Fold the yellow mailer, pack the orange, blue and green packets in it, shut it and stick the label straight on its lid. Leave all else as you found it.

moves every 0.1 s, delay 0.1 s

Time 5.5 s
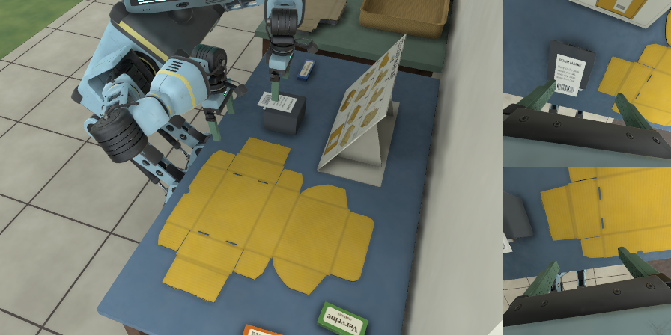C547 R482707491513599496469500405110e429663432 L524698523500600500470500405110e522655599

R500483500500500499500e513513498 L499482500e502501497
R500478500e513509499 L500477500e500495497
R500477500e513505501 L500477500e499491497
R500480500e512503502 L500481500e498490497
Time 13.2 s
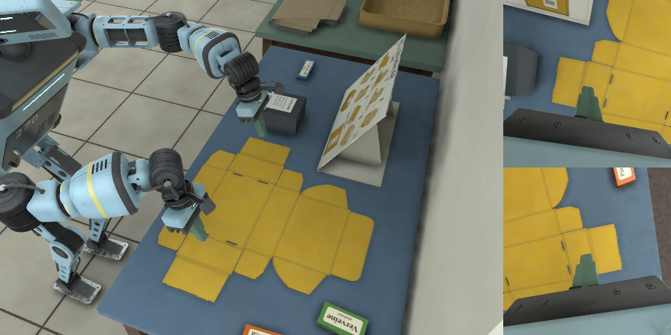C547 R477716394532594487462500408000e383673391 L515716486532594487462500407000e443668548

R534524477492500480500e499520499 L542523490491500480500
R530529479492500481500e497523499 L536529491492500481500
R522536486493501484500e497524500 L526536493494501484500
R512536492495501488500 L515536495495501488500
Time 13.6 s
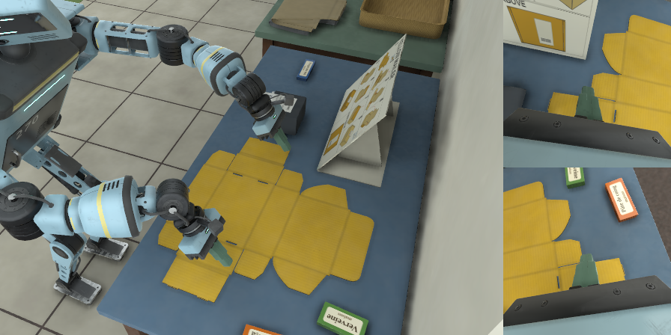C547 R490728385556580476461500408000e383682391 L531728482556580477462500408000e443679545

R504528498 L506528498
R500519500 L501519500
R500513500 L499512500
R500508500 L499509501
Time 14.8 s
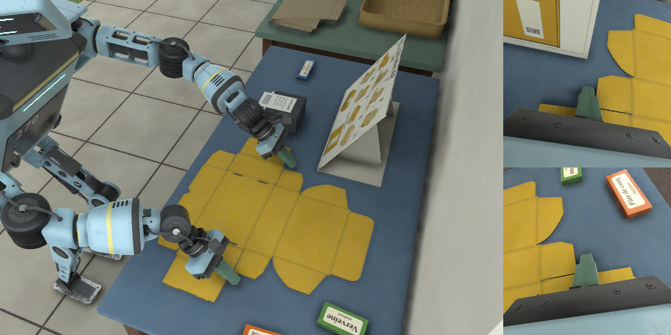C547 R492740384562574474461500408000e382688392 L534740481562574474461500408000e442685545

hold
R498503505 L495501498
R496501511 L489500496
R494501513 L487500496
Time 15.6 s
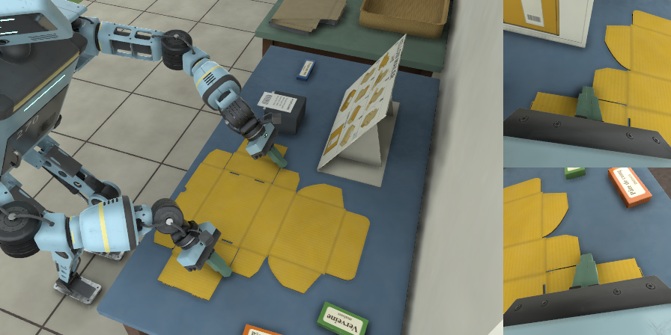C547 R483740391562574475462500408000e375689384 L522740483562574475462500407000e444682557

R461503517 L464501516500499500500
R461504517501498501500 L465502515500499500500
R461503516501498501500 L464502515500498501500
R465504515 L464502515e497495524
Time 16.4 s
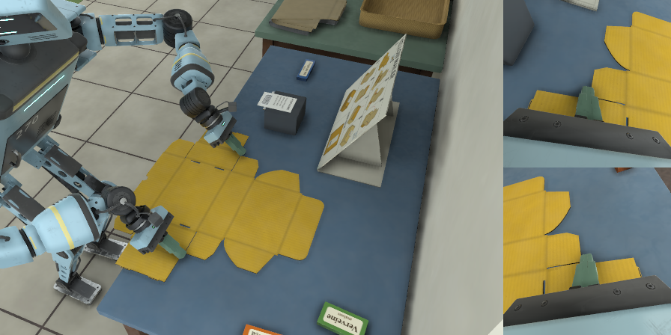C547 R456740403564574477467500406000e358688371 L493739496564573477466500406000e441680581

R500482499 L488501505
R489475513501500503500 L498492503
R471477531503500506500e501486498 L503481500501500502540
R462484539503500507500e503488500 L492476487503500508540
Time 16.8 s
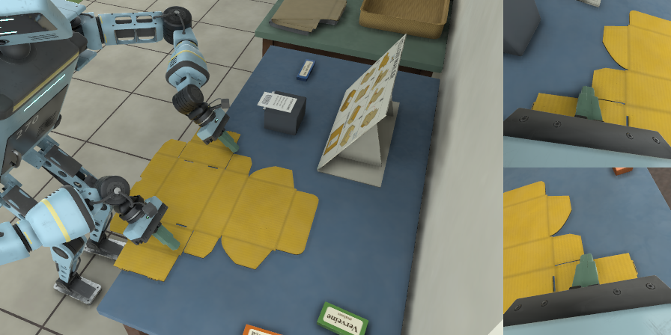C547 R450731409560577479467501406000e358684370 L490735497563574478467500406000e441677583

R459493540502500508500 L476481474505500514540
R459499541502500508500 L470490466506500517540
R459503542503500508500 L469500464506500517540
R459504543503500507500e515502511 L470505462506500517540
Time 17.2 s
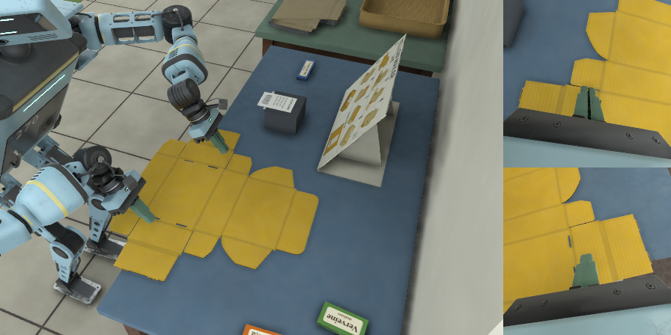C547 R432729427551584482467500406000e361683372 L478731484544589484466500406016e444672568

R459504543503500507500e518501513 L470507462507500517540
R459505542503500508500e521504517 L470508462507500517540
R460508542503500508500e523509520 L473508465505500516540
R464517541502500508500e524515524 L483505479503500510540
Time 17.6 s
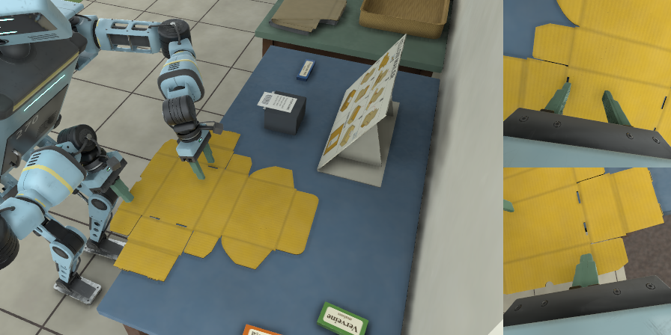C547 R413731445542590486467501406000e370685379 L466734467520598493466500406074e443674547

R470524538502500507500e522520525 L494502493
R483517524502500504500
R494506507
hold
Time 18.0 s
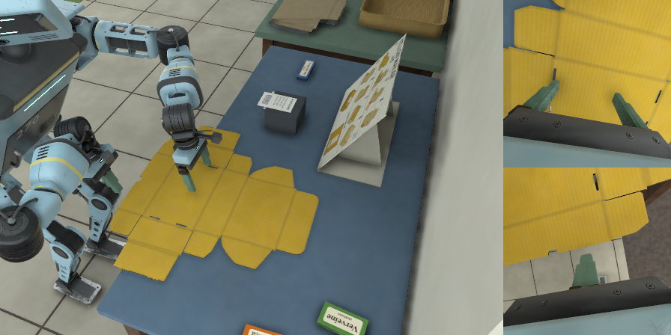C547 R405738455536593488467500406000e376691386 L464734466517598494466500406099e443674544

R500500500
hold
hold
R501500500 L501500501
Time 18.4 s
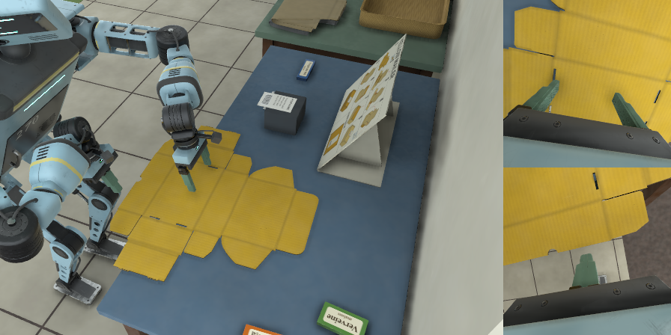C547 R405738455536593488467501406000e376691386 L464734466517598494466500406099e443674544

hold
R501500501
hold
hold
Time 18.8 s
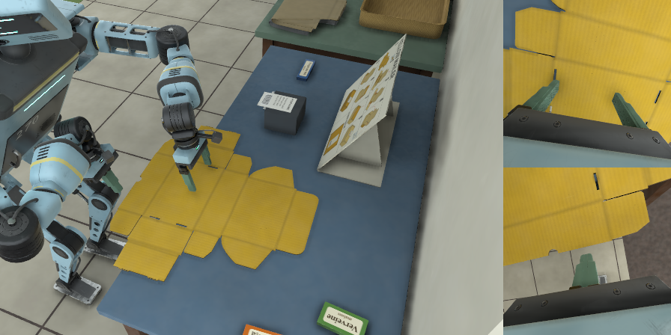C547 R405738456536593488467501406000e376691386 L464734466517598494466500406099e443674545

hold
R504513501497500493500 L500511501
R507526502494500486500 L499521502
R508531503493500483500 L500523502
R508527503494500484500 L500518501500500501500
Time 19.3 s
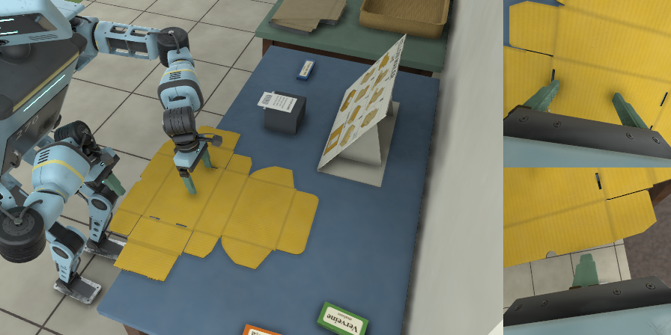C547 R407745456548586483467500406000e377697389 L464740466517598494466500406099e443677545

R511512499497500490500e502505506 L500515500
R515496496
R512480496503500499500
R506470497506500499500
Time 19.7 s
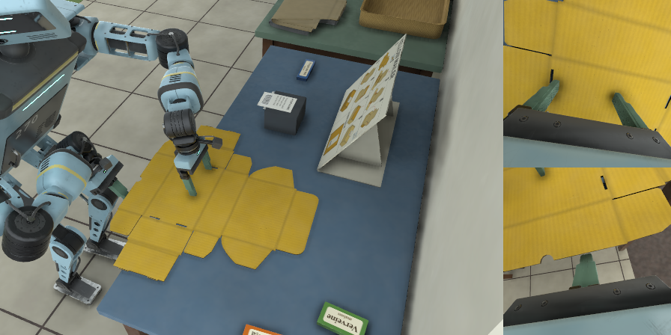C547 R412748456558579480466501406000e377697389 L464740466517598494467500406099e443677544

R508464496512499504500e488478479
R515462495518498510500e481472471
R524465491521497515500
R531471488522495518500
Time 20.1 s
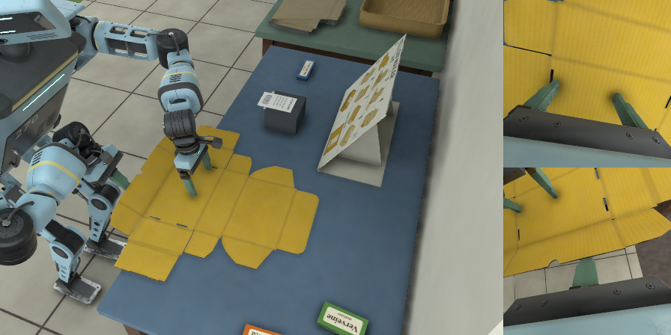C547 R416733455550587498468517407000e370687379 L464740466517598494467500406099e443677544

R538481486522494518500
R540493486521493516500
R536504487516494511500
R529510489510496507500
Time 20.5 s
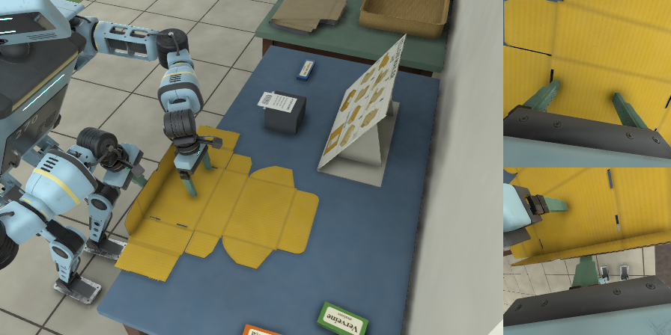C547 R431726449525592529469536412000e367687376 L464740466517598494467500406099e443677544

R519511493505498504500
R512509496502500501500
hold
R503503498
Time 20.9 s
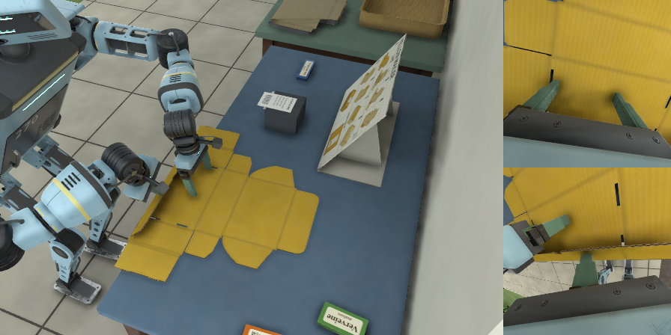C547 R438730447520591536470541414000e368689378 L464740466517598494467500406099e443677544

hold
hold
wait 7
R500500500499500500500
R488493504495501500500
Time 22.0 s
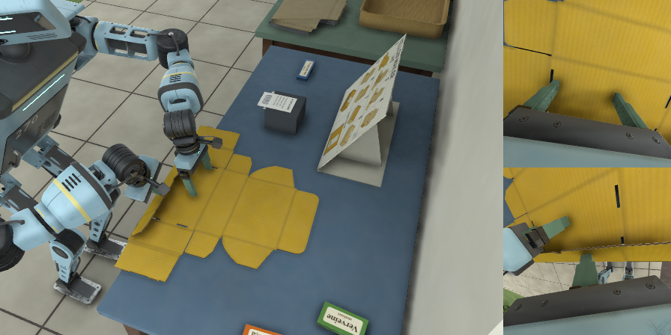C547 R438730447520591536470541414000e368689378 L464740466517598494467500406099e443677544

R473487509491502499500e499484496
R460492514485503497500e502481498
R454501514482503495500
R460508498486502496500
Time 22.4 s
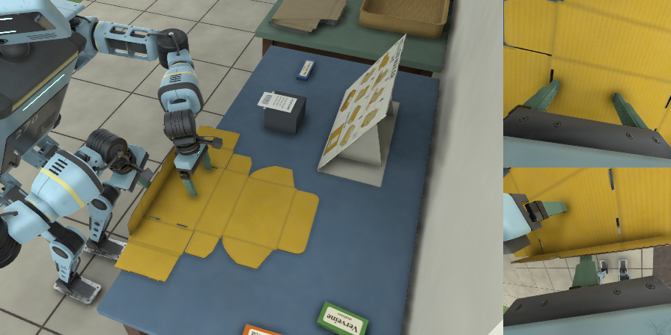C547 R424726452524595519468526409000e369682377 L464740466517598494467500406099e443677544

R472511477493501498500
R482514466496501500500
R490517464497500500500
R496519463497500500500e470503484
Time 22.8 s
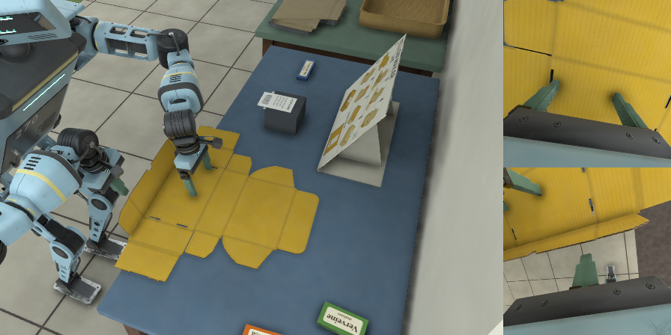C547 R412731442528596508467517407000e357684369 L464740466517598494467500406099e443677544

R502518462496501500500e473499485
R517511464
R532504468500500501500
R542500481506499505500
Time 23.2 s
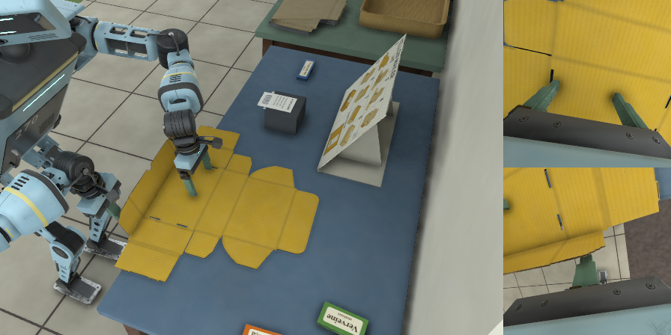C547 R416737426528596504467514407000e350684366 L464740466517598494467500406099e443677544

R545500497512497509500
R542500515516496511500
R536501529518496512500
R523501535516495512500e533507525
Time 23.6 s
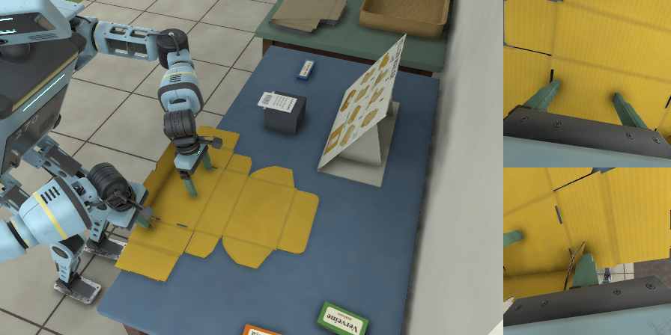C547 R434737428514596523468527409000e364687374 L464740466517598494467500406099e443677544

R510501536514494512500e526506522
R498501534510495510500e518506517
R490501529505497508500
R492501517
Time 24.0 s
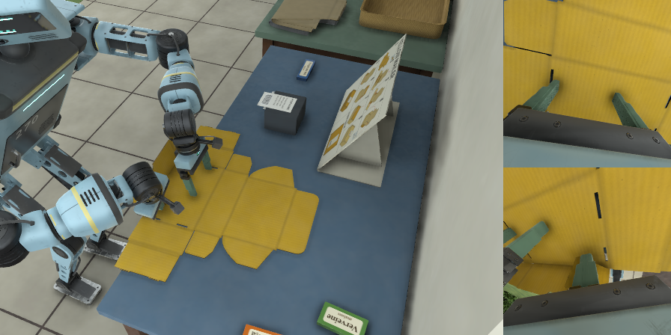C547 R436737443495591541470538412000e373689382 L464740466517598494467500406099e443677544

hold
R501501500500500501500
R503501495500500500500
R508500478496502495500
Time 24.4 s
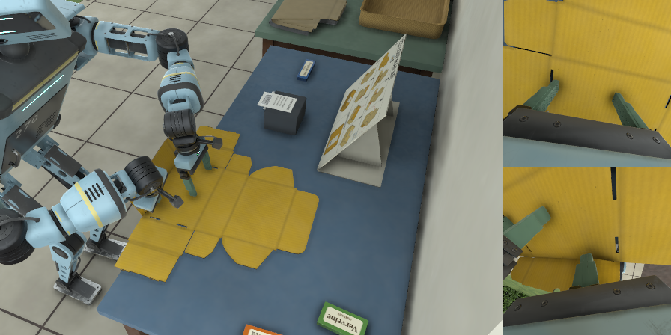C547 R435737446493591541469537412000e373689382 L464740466517598494467500406099e443677544

R511498460492505490500
R500491455489505490500
R486486461488503493500
R488489477492502497500e484486486
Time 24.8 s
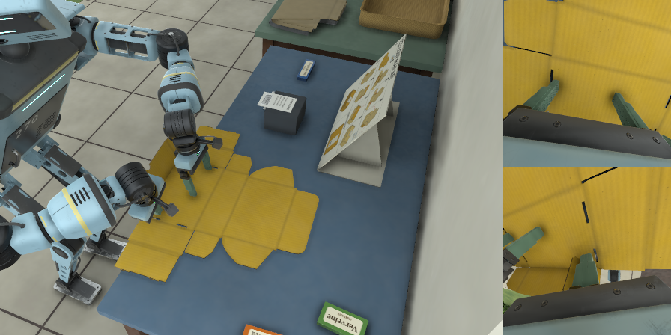C547 R435734430507595529468530410000e364684374 L464740466517598494467500406099e443677544

hold
R501501499
hold
R501501499500500500500
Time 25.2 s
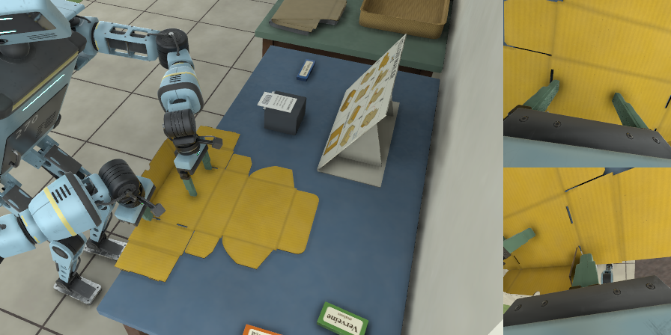C547 R433732426509597525468526409000e363682372 L464740466517598494467500406099e443677544

hold
R504499497
R516491484497500501500
R529482469494500502500
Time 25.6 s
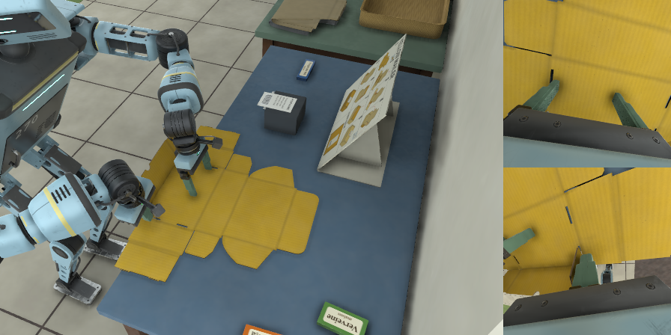C547 R434731425509597524468525409000e364681373 L464740466517598494467500406099e443677544

R535481463493499503500
R536487462493499503500
R537504465493500503500
R537522469493500502500e528499527
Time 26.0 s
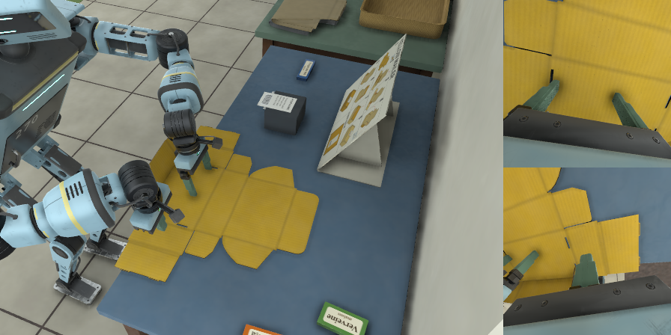C547 R449724409505599514468515407000e374677381 L464740466517598494467500406099e443677544

R533537476492499502500
R528542482492500502500
R517534490
R507520497498500500500
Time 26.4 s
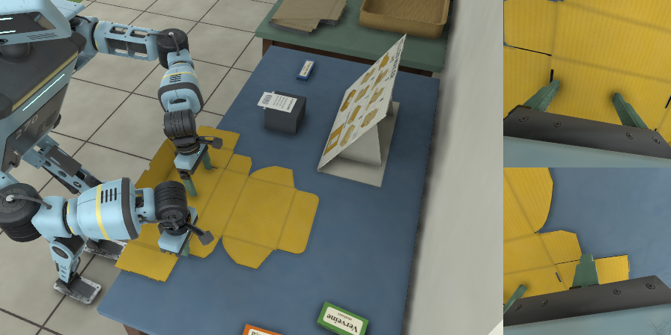C547 R461739400501600504467504406000e385681394 L464740466517598494467500406099e443677544

R504510506
R506504512
R505501510
R504501507
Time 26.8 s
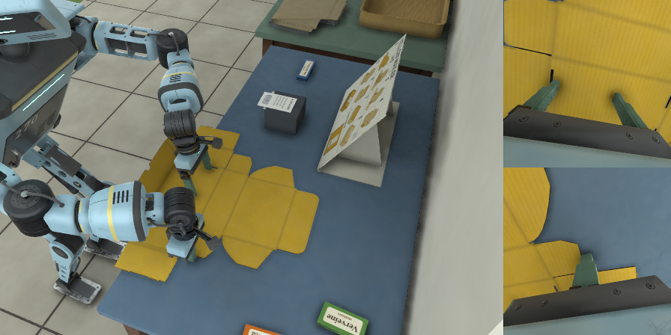C547 R462742401500600503467503406000e386682396 L464740466517598494467500406099e443677544

hold
hold
R503498505502499499500
R503495504504499498500
